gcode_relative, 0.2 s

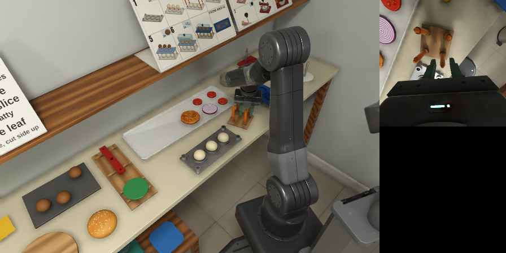R 519 -83 87, 8 -5 -100, -50 -87 0, 34. Base. Camera -302 415 935, 69 -19 -70, -32 -95 -5

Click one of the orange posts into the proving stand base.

G91 G1 X2.0 Y-0.3 Z-18.4 A0.5 B0.1 C0.0 S33.8
